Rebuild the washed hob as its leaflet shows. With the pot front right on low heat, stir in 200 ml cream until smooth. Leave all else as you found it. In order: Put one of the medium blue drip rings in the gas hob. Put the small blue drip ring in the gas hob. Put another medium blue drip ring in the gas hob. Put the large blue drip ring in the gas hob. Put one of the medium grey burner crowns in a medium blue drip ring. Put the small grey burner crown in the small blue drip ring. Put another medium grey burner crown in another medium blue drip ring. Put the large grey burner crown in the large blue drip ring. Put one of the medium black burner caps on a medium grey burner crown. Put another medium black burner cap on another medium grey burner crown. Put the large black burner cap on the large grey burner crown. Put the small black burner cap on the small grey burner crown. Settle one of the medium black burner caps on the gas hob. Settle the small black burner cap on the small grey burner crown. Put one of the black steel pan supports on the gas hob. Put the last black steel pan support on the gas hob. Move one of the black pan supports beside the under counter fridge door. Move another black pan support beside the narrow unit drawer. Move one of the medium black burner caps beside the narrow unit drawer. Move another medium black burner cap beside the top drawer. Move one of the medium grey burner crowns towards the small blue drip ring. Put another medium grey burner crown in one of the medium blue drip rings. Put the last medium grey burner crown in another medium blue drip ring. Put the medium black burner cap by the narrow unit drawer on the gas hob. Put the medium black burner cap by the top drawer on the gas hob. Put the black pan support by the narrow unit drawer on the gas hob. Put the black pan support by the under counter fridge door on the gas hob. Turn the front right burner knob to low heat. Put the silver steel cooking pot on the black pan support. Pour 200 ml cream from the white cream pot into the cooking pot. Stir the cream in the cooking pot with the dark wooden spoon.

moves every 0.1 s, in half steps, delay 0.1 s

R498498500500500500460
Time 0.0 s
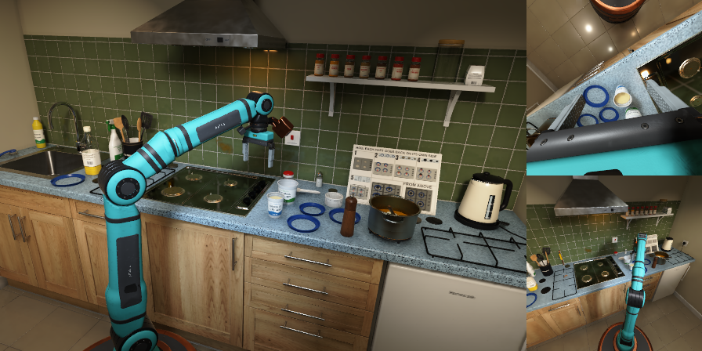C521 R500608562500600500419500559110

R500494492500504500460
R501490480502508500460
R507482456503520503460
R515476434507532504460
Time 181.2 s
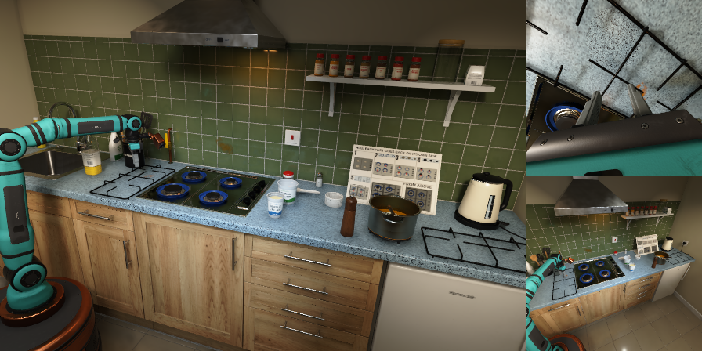C521 R334657683501600500454500589047

hold
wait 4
R500498498
hold
hold
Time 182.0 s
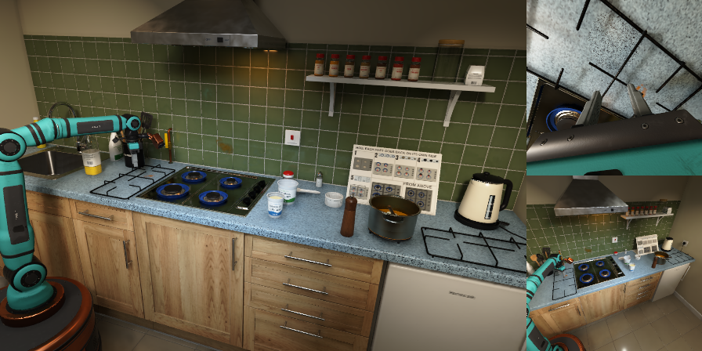C521 R333657683500600500454500589047

hold
R498510500
R498524500500502500500
R498550501
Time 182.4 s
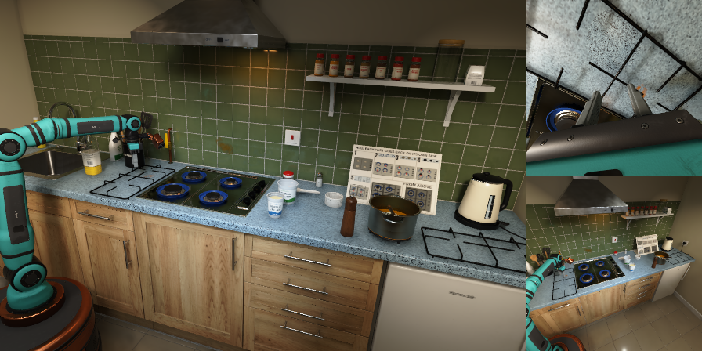C521 R333658683500600500454500589047

R498568501
R496578501
R496574499
R496560499
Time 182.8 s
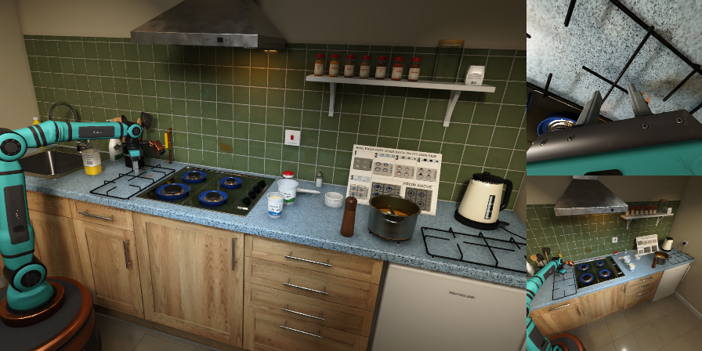C521 R333669683500600500455500589047

R498546500
R498528500
hold
hold
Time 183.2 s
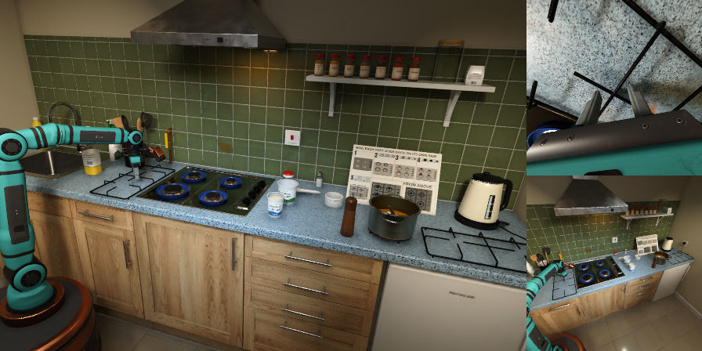C521 R333676683500600500455500589047

hold
R500498498500500500460
R500498498500500500460
R500498498500500500462
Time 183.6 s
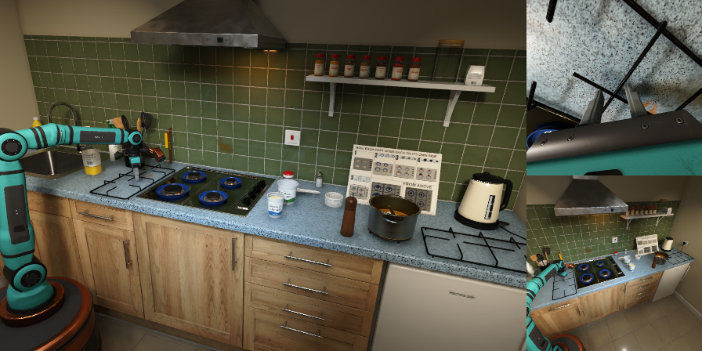C521 R333677683500600500455500589029

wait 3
R505488497
R512476495
R518450492
R519424488
